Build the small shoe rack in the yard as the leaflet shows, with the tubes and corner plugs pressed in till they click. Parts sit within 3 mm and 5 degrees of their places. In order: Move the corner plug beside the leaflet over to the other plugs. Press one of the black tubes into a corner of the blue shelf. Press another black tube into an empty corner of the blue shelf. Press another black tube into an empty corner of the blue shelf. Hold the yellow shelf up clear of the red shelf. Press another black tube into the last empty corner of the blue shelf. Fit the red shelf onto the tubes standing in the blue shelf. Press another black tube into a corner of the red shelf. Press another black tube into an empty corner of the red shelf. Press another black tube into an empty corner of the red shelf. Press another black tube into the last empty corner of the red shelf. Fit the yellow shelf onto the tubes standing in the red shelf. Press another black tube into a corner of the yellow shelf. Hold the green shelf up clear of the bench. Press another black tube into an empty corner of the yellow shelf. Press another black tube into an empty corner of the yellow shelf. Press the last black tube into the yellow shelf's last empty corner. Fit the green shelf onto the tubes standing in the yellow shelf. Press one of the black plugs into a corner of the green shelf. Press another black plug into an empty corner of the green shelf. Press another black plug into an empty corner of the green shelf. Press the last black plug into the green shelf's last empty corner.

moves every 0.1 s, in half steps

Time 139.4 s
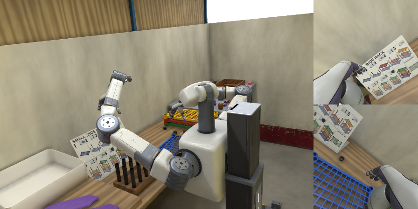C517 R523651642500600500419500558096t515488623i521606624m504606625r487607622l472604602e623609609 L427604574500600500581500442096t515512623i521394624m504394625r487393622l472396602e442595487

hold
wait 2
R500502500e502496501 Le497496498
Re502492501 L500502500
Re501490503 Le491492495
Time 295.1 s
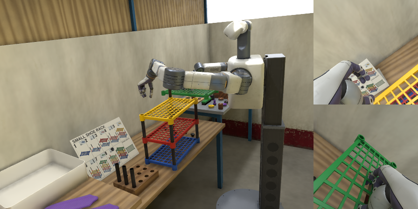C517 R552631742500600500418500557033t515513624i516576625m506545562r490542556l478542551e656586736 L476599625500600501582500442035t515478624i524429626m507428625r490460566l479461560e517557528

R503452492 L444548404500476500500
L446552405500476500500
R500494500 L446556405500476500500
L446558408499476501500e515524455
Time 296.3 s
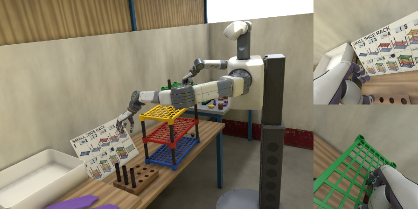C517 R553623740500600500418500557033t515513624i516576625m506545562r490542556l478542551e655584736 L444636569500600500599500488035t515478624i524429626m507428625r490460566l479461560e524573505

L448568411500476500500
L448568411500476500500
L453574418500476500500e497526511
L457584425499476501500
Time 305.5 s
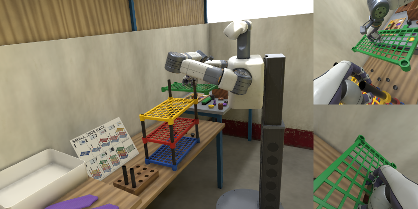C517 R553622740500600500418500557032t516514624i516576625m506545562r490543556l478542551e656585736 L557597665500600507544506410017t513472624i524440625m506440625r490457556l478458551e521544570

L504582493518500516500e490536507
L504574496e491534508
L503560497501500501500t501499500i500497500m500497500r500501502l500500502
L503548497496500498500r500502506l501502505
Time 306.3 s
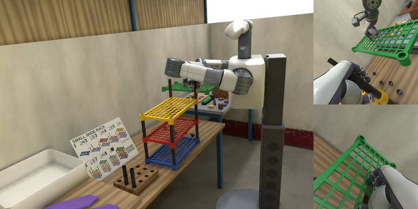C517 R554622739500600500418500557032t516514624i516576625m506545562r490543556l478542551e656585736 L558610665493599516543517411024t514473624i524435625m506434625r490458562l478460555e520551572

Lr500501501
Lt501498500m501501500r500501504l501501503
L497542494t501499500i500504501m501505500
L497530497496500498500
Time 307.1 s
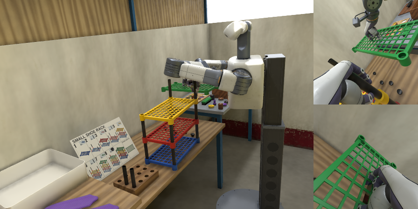C517 R553622740500600500418500557032t516514624i516576625m506545562r490543556l478542551e656585736 L557609665493599515543517411018t515474625i524441626m507441626r490460566l479461559e520550571

L500496497t500494499i499503499m500501499r500500499
L501492499t501488497i499505498m499503498r500500497l500500499
L500490497t502482495i498508497m499505496l500500497
Rt499517498 L500492500m499506497r500500497
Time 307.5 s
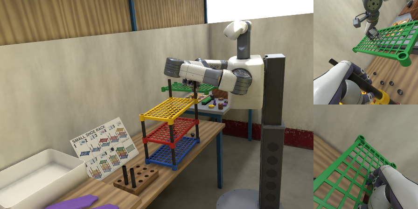C517 R553622740500600500418500557032t516514624i516576625m506545562r490543556l478542551e656585736 L557608665493599515543517411016t515473625i524442626m506442625r490460565l479461559e520550571

L500496500t502483495i498509497m500507497r500500497
Lm500506498l501499498
Lr500500497l501499498
L500500500t501488497i499506498m500504498r500500498
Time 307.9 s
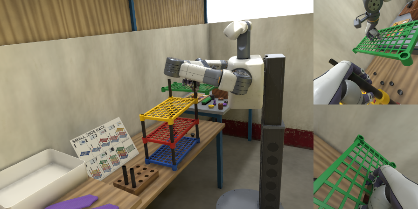C517 R553622740500600500418500557032t514514624i516576625m506545562r490543556l478542551e656585736 L557608665493599515543517411015t515472624i524442626m506443625r491460561l479460555e520550571

L500504500t500497499i500502499m500501499r500500501l500501501
Rt502517498 L501508499t500501500i500499500m500499500e503496503
L501508499t500503500i499496500m500497500
L500498500t500505500i500493500m500493500l500500501
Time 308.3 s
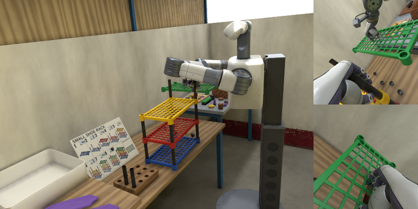C517 R553622740500600500418500557032t515514624i516576625m506545562r490543556l478542551e656585736 L557609665493599516543517411019t515474625i524440626m506441625r491460562l479461556e520549571

L500474500496500498500t500509500i500485499m500486500r500500502l500500502
L499444501492500497500t500505500i500489500m500489500
L499412501486500494500t501500500i499494500l500500502
L497392500483500491500t500497500r499500502l500500502
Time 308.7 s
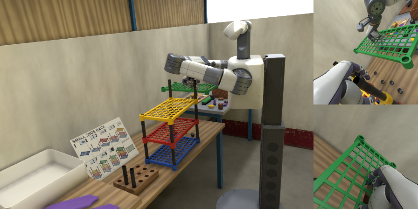C517 R553622740500600500418500557032t515514624i516576625m506545562r490543556l478542551e656585736 L557600665495599511543512411037t515480625i524428626m506429625r491460564l479461558e522544570

L496388496483500491500
L488402487485500493500t500499500e516454482
L467434462494500497500r500500501e500474450
L444464438504500502500
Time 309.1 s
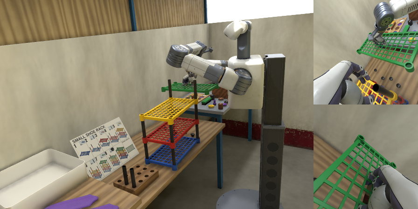C517 R553622740500600500418500557032t515514624i516576625m506545562r490543556l478542551e656585736 L556582663499600502544502410035t515478625i523428626m506429625r490460565l478461559e524535566

L426484416511500506500
L417492405514500506500
L416498403514500506500
L418506405511498506500e495544364
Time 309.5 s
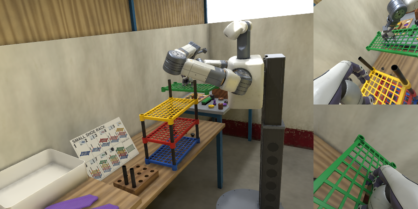C517 R553622740500600500418500557032t515514624i516576625m506545562r490543556l478542551e656585736 L539579645496599510544511411035t515478625i523428626m506429625r490460566l478461559e519541542

L419516409508494506500e506544373
L420524410506490503500e514544384
L422536412503482500500
L421544415500474497500
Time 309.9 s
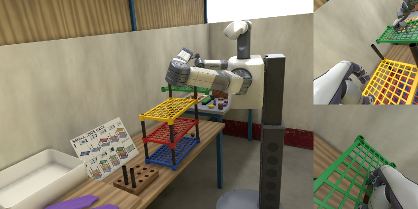C517 R553622740500600500418500557032t515514624i516576625m506545562r490543556l478542551e656585736 L524583628492599515549517414035t515478625i523428626m506429625r490460566l478461559e521550519

Rt503517498 L424556417497470497500
L426562419497470497500
L428564422497472497500
L427566420499472496500e531536437
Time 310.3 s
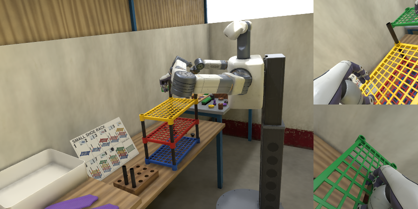C517 R553622740500600500418500557032t517513624i516576625m506545562r490543556l478542551e656585736 L509594612492599512565514425035t515478625i523428626m506429625r490460566l478461559e526559504

L427564420499472496500
L426564419497470497500
L427564420497470497500
Rt500517498 L427564420497470497500
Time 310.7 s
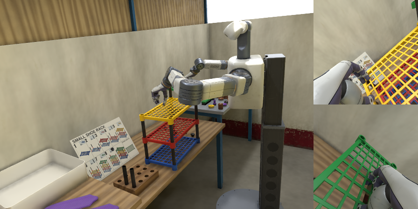C517 R553622740500600500418500557032t517513624i516576625m506545562r490543556l478542551e656585736 L495607596493599510579512439035t515478625i523428626m506429625r490460566l478461559e532566494

L428564422497472497500
L427564420497472497500e523518472
L427564420497472497500
L427564420497470497500
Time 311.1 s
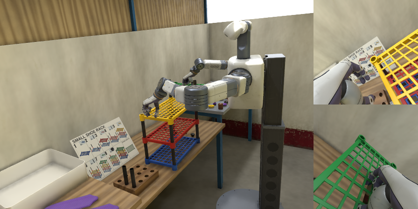C517 R553622740500600500418500557032t516513624i516576625m506545562r490543556l478542551e656585736 L481619581494600507589509455035t515478625i523428626m506429625r490460566l478461559e537570489

L427566420497470497500
L427564420497470497500
L427564420499472496500
L428564422499472496500
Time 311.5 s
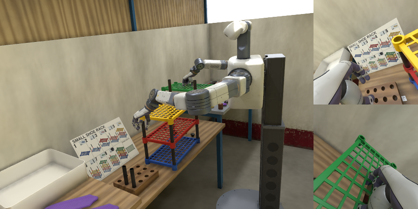C517 R553622740500600500418500557032t516513624i516576625m506545562r490543556l478542551e656585736 L467632565496600504596505473035t515478625i523428626m506429625r490460566l478461559e538575487

L428564422497472497500e494510506
L428564422499472499500
L427562420499470499500
L428566422497470497500
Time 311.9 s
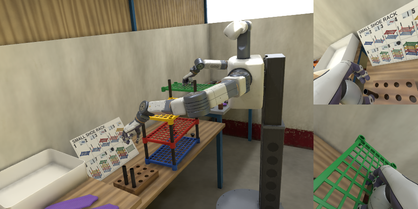C517 R553622740500600500418500557032t516513624i516576625m506545562r490543556l478542551e656585736 L455643552497600503599503489035t515478625i523428626m506429625r490460566l478461559e536577489

L434574428497470497500
L442584436497470497500
L460590458497472497500e474532539
L476590478499476499500e476532539
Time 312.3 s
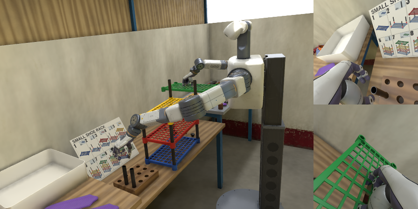C517 R553622740500600500418500557032t516513624i516576625m506545562r490543556l478542551e656585736 L442658538500600501600500509035t515478625i523428626m506429625r490460566l478461559e531583496

Rt499517498 L492574494497486500500
L499560499
L500546500
L501538499
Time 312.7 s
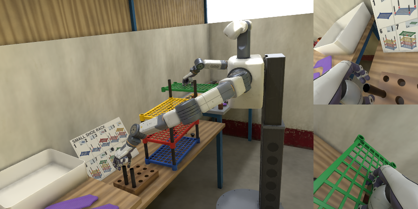C517 R553622740500600500418500557032t515514624i516576625m506545562r490543556l478542551e656585736 L441673537500600500598500518035t515478625i523428626m506429625r490460566l478461559e529589501

L500522500
L500510500
hold
hold
Lt500498500i500502500m500501500
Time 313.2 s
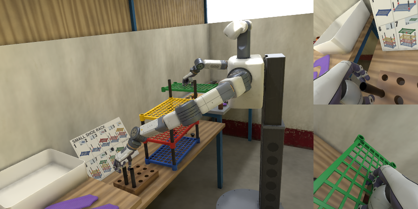C517 R553622740500600500418500557032t515514624i516576625m506545562r490543556l478542551e656585736 L441676537500600500598500518035t515478625i523428626m506429625r490460566l478461559e528590501

L500502500t500494500i500506500m500505500
Rt502517498 L501506499i500506500
Lt500495500i500506500m500505500
Lt500495500i500506500m500505500
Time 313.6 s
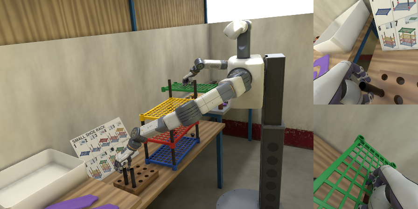C517 R553622740500600500418500557032t515513624i516576625m506545562r490543556l478542551e656585736 L441676536500600500598500518022t515472625i523435626m506434625r490460566l478461559e528591502

Lt500496500i500506500m500505500
Lt500496500i500507500m500505500
Lt500500499i500502499m500505500
L500496500t500497499i500503499m500501500
